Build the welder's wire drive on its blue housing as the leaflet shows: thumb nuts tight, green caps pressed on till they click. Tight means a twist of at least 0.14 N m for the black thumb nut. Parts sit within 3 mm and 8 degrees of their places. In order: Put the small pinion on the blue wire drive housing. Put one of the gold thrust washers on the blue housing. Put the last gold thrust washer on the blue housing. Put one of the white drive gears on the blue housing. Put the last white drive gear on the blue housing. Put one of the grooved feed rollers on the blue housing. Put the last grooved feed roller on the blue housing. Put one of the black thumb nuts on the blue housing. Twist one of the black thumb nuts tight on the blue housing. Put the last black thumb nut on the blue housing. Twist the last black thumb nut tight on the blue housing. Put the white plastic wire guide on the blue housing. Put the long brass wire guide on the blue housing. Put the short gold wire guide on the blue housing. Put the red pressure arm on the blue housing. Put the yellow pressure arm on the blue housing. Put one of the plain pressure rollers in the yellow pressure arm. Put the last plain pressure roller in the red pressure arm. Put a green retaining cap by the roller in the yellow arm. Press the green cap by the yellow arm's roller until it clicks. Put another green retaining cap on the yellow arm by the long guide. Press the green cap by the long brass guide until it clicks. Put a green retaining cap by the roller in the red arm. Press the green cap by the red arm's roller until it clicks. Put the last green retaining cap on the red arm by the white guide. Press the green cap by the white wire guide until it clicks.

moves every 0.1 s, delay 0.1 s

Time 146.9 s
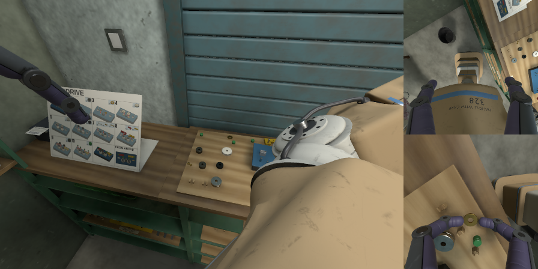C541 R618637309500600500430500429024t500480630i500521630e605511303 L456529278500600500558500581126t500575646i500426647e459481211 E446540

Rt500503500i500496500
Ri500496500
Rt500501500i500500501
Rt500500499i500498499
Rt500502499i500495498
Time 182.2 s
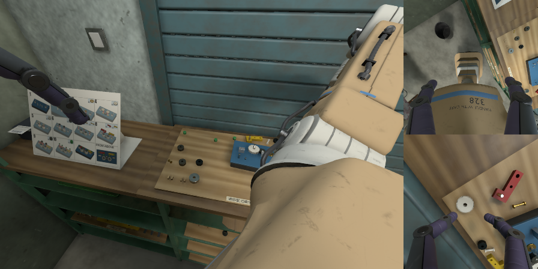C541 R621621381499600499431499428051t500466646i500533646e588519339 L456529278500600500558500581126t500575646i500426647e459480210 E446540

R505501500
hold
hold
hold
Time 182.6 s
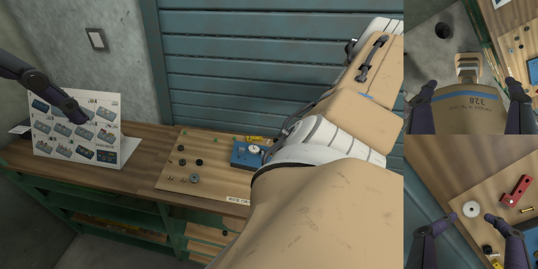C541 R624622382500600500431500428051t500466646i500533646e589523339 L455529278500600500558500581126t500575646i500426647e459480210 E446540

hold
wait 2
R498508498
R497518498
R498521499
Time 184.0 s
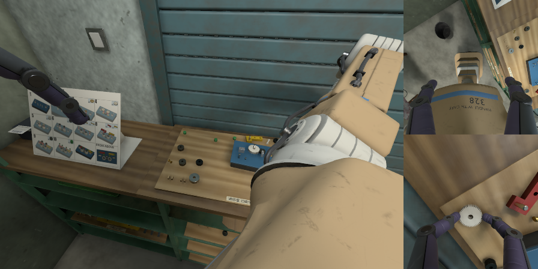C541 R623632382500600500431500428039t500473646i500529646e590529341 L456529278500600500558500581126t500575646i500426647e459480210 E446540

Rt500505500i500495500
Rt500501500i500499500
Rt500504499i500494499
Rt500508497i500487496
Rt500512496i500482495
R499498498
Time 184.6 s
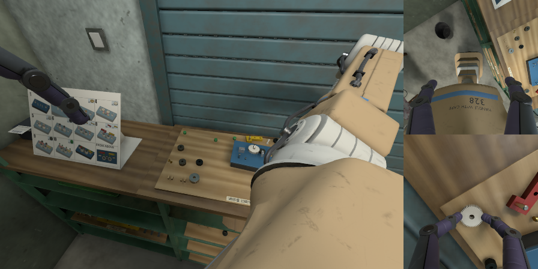C541 R623632382500600500431500428034t500476646i500527646e590530341 L456529278500600500558500581126t500575646i500426647e459481210 E446540

R496491497
R491482496
R478477492500499500500
R464476488500498500500
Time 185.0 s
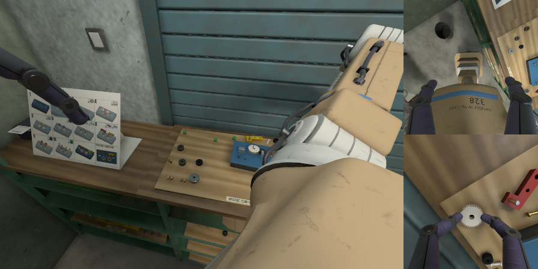C541 R620628381500600500431500428033t500477646i500526646e590526340 L455529278500600500558500581126t500575646i500426647e458480210 E446540

R453475486500497500500
R448475485500497501500
R445475484499497501500
R445476483499497501500
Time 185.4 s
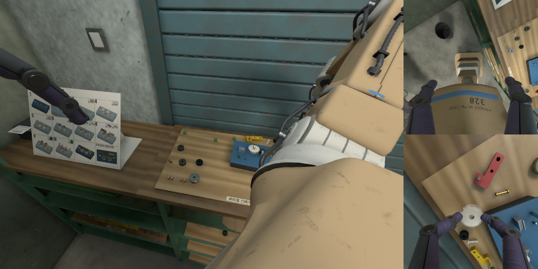C541 R601619376501600501434501425033t500477646i500526646e585509336 L456529278500600500558500581126t500575646i500426647e459480210 E446540

R447480484499497501500
R453484485500497501500
R459490487
R469497490499499501500
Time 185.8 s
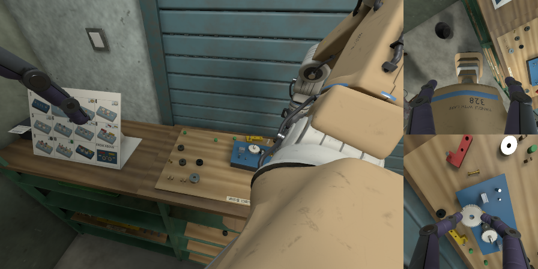C541 R580611370501600501437501422033t500477646i500526646e579498331 L456529278500600500558500581126t500575646i500426647e459481210 E446540

R480503494
R490505496
R497503498
R499500498
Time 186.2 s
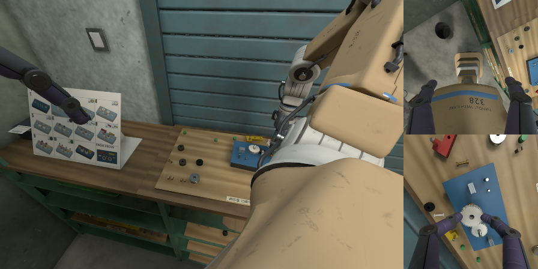C541 R573613368500600500437500422033t500477646i500526646e578497332 L456529278500600500558500581126t500575646i500426647e459481210 E446540

hold
hold
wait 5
R501499499
R501501500
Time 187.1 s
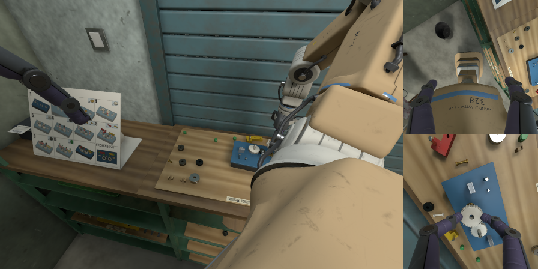C541 R573613368500600500437500422033t500477646i500526646e578498332 L456529278500600500558500581126t500575646i500426647e459481210 E446540

R501502500
R501503500
R501504499501500500500
R500504498
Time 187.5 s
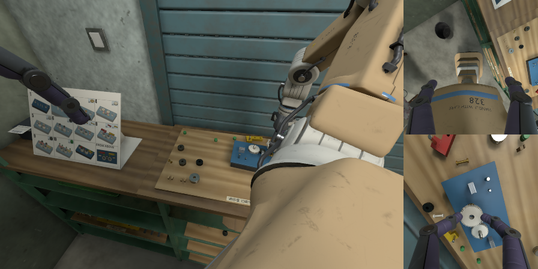C541 R573615368500600500437500422033t500477646i500526646e578499333 L456529278500600500558500581126t500575646i500426647e459481210 E446540

R500504498
R500504498
R501505499
R501504499
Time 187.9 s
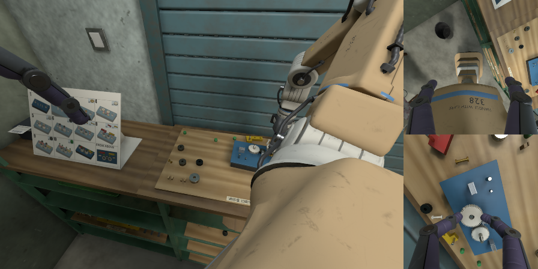C541 R573617368500600500437500422033t500477646i500526646e579500334 L456529278500600500558500581126t500575646i500426647e459481210 E446540

R500504498
R500504498
R500505498
R500504499
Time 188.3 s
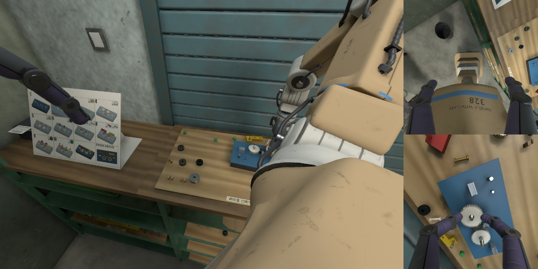C541 R573620368500600500437500422033t500477646i500526646e579502335 L456529278500600500558500581126t500575646i500426647e459481210 E446540

R500504499
R500504498
R500504498
hold
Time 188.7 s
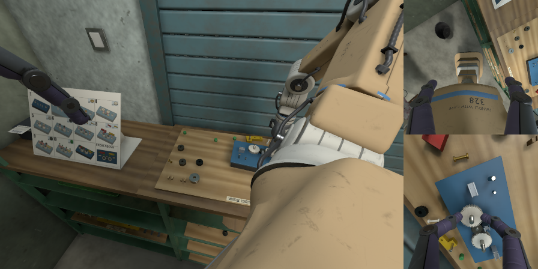C541 R573622368500600500437500422033t500477646i500526646e579504337 L456529278500600500558500581126t500575646i500426647e459481210 E446540

hold
Rt500510497
Rt500505499i500492499
Rt500499500i500501500
Rt500498500i500502500
Rt500496500i500504500
Rt500493500i500505500
hold
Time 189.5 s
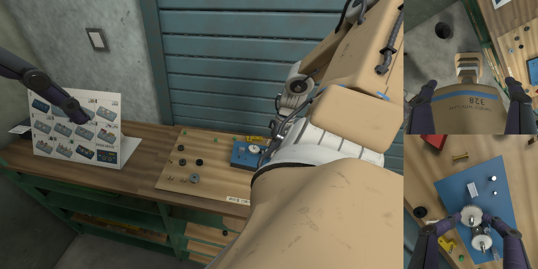C541 R573623368500600500437500422038t500474646i500529646e580505337 L456529278500600500558500581126t500575646i500426647e459481210 E446540

Ri500501500
Rt500499500
R501497499
R501496499
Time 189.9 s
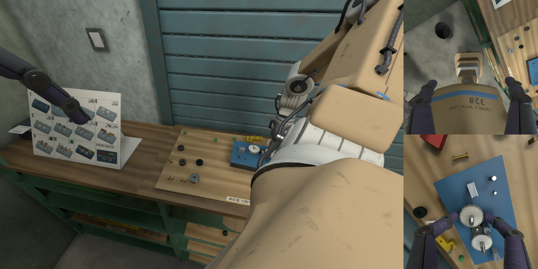C541 R573623368500600500437500422047t500468646i500532646e580505337 L456529278500600500558500581126t500575646i500426647e459481210 E446540

R500489499e495494498
R500480498i500501500
R501473495
R504473491
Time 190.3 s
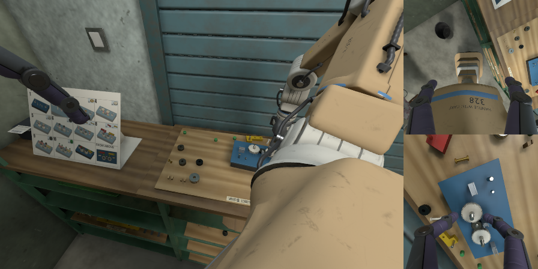C541 R573617368500600500437501422047t500468646i500532646e578501335 L456529278500600500558500581126t500575646i500426647e459480210 E446540

R512482481500501500500
R521493468499502500500
R529502456499503500500
R533507449500503500500
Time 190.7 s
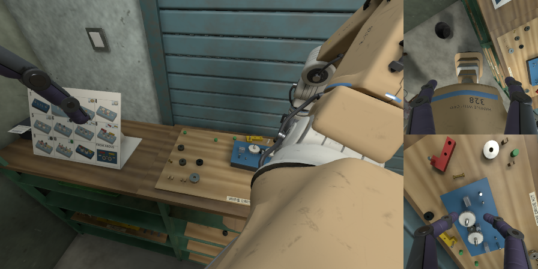C541 R579612359500600500436500423047t500468646i500532646e579495327 L456529278500600500558500581126t500575646i500426647e459481210 E446540

R532511448500504500500
R530513451500504500500
R526514459
R521513466499502500500e512508495
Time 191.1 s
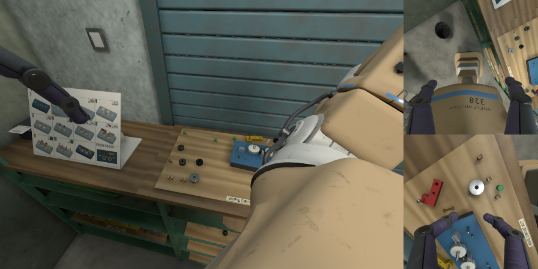C541 R592617339500600501432500427047t500468646i500532646e587494317 L456529278500600500558500581126t500575646i500426647e459481211 E446540

R515511476e505506504
R510508485500501499500e501505508
R504504492e500504507
R501500496
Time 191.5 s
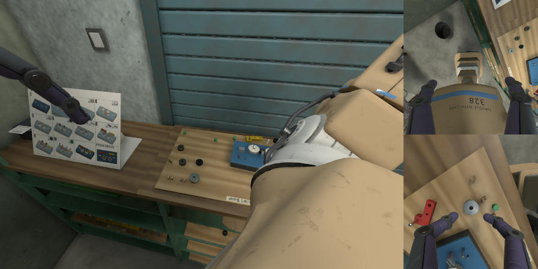C541 R598622331500600500431500428047t500468646i500532646e590497316 L456529278500600500558500581126t500575646i500426647e459481211 E446540

hold
hold
R500499499
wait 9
R500499499
hold
hold
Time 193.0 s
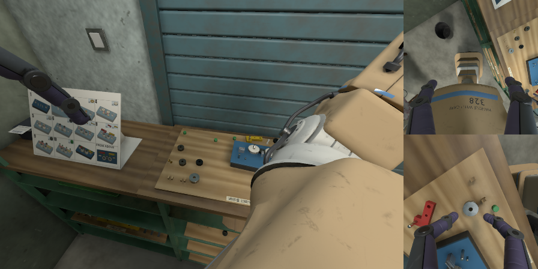C541 R598623330500600500431500428047t500468646i500532646e590497317 L456530278500600500558500581126t500575646i500426647e459481211 E446540

hold
R501508499
R501517499
R500520499
R500517499
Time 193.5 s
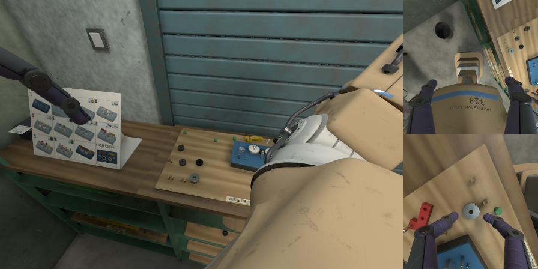C541 R598628330500600500431500428047t500468646i500532646e592501319 L456530278500600500558500581126t500575646i500426647e459481211 E446540

R500511499
R500505498t500505500i500495500
R499502499
R499501499t500505500
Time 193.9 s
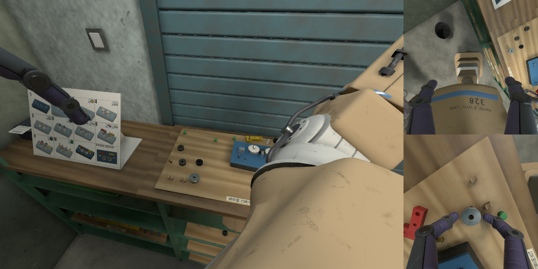C541 R598632330500600500431500428043t500470646i500530646e594506322 L456530278500600500558500581126t500575646i500426647e459481210 E446540

Rt500505500i500495500
R501499499t500505500i500495500
Rt500500499
Rt500499500i500495500
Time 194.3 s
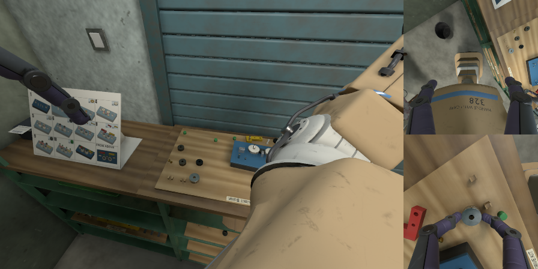C541 R598632330500600500431500428036t500475646i500528647e595506322 L456530278500600500558500581126t500575646i500426647e459481211 E446540

Rt500505499i500494499
Rt500510498i500488497
Rt500513496i500483494
Ri500482495
R500497499i500482495
R500489499t500510497i500483495
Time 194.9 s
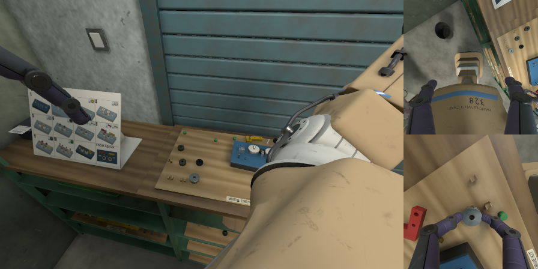C541 R598633330500600500431500428032t500477646i500527646e595506322 L456530278500600500558500581126t500575646i500426647e459481211 E446540

R499479500i500482495
R494472507
R487470516
R481470528500501501500
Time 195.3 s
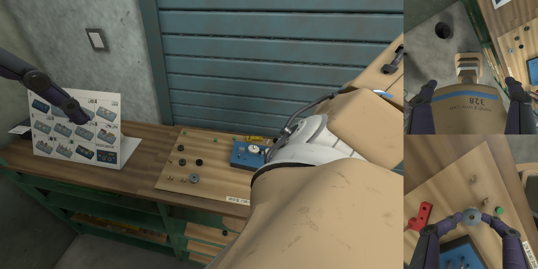C541 R597626332500600500431501428032t500477646i500526646e591500319 L456530278500600500558500581126t500575646i500426647e459481210 E446540

R475471537500502501500
R471476544
R469483546500502500500
R470489544
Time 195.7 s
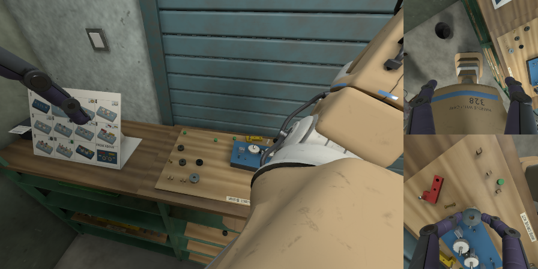C541 R587615347500600500430500429032t500477646i500526646e582493322 L456530278500600500558500581126t500575646i500426647e459481211 E446540

R472491541
R477494533501501501500
R482498525
R489502515
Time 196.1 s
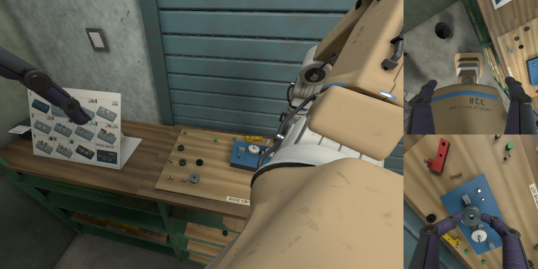C541 R576611363500600500428500430032t500477646i500526646e576494329 L456530278500600500558500581126t500575646i500426647e459480210 E446540

R495504507
R499503501
R500500499
hold
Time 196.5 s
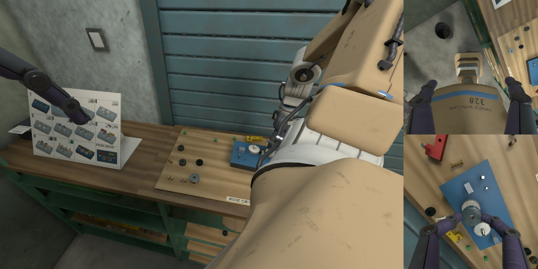C541 R573613368500600500428500431032t500477646i500526646e576497333 L456530278500600500558500581126t500575646i500426647e459480210 E446540

hold
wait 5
R500499499
R500500500
R501501501
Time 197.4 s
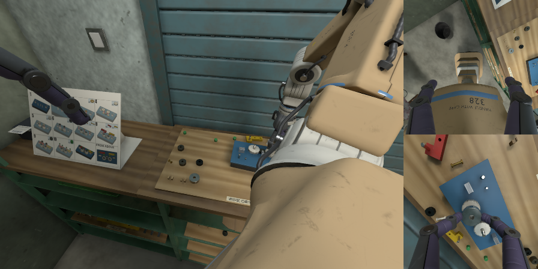C541 R573613368500600500428500431032t500477646i500526646e576497333 L456530278500600500558500581126t500575646i500426647e459480210 E446540

R501503500
R500504499
R500504498
R500504498
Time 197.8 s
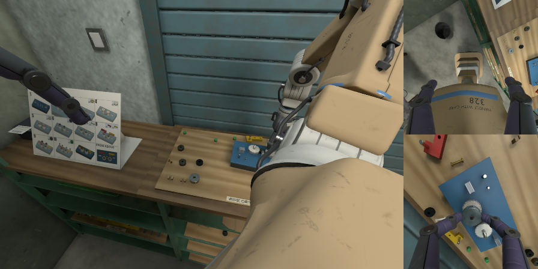C541 R573615369500600500428500431032t500477646i500526646e576498334 L456530278500600500558500581126t500575646i500426647e459480210 E446540

R500504498
R500504498
R500504499
R500504499
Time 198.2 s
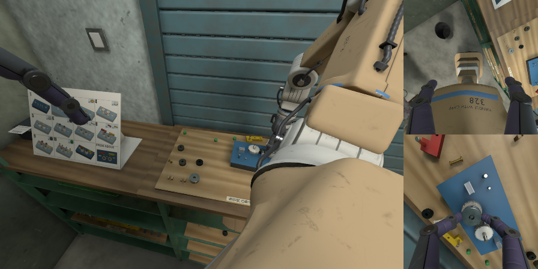C541 R573618369500600500428500431032t500477646i500526646e577500335 L456530278500600500558500581126t500575646i500426647e459480210 E446540

R500504499
R500504499
hold
hold
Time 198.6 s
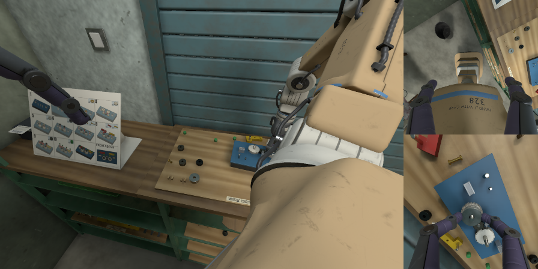C541 R573620369500600500428500431032t500477646i500526646e577502337 L456530278500600500558500581126t500575646i500426647e459481210 E446540

R500498499
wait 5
R501499499t500506498i500491498
R501498499t500499500i500499500
Rt500498500i500502500
Rt500496500i500504500
Rt500496500
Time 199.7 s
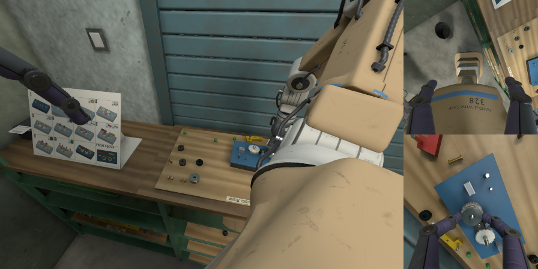C541 R573620369500600500428500431035t500476646i500528647e577502337 L456530278500600500558500581126t500575646i500426647e459481210 E446540

hold
Rt500497500i500499500
Ri500499500
R500498498t500498500
R500497498
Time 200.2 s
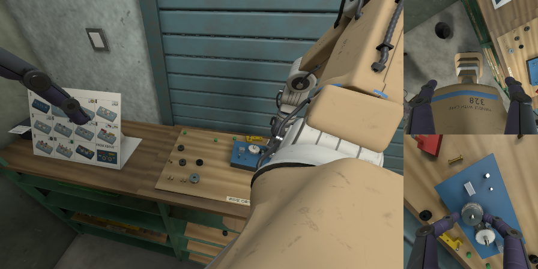C541 R573620369500600500428500431043t500470646i500530647e577502337 L456530278500600500558500581126t500575646i500426647e459480210 E446540

R500490498
R500481498
R494477496t500498500i500502500
R484480494500499500500
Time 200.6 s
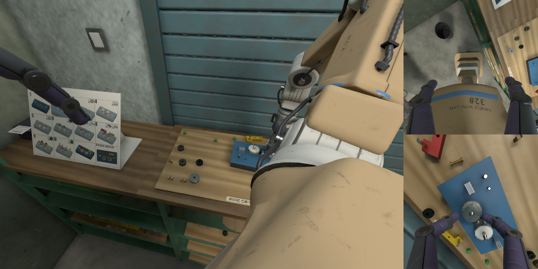C541 R573615368500600500428500431043t500470646i500530647e576499334 L456530278500600500558500581126t500575646i500426647e459480210 E446540

R469489489500496500500
R454496485500494500500
R444501481499492500500e491504511
R439504479499490500500e488509517
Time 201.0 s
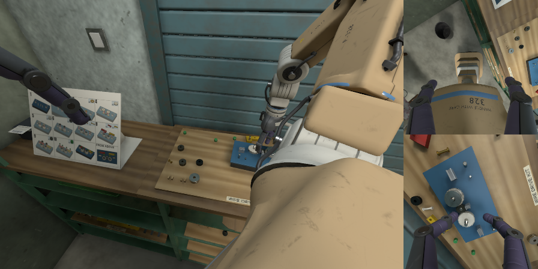C541 R558612364500600501432501426047t500468646i500532647e572495333 L456530278500600500558500581126t500575646i500426647e459481210 E446540

R437507479500488500500e479511523
R438508479500488501500e467511525
R436509479500488501500e460513526
R437508479500488501500e458517525
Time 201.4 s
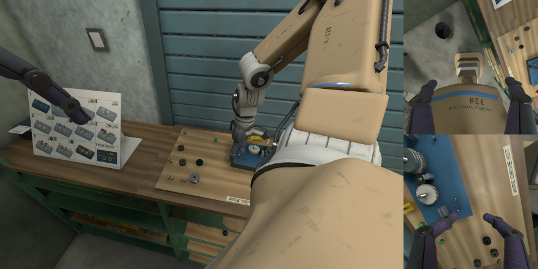C541 R533615356501600500445501416047t500468646i500532647e563498341 L456530278500600500558500581126t500575646i500426647e459481210 E446540

R439508479500489501500e456519522
R442508481500490501500e457520519
R449507483500492501500e461521514
R457505485500494502500e469519510
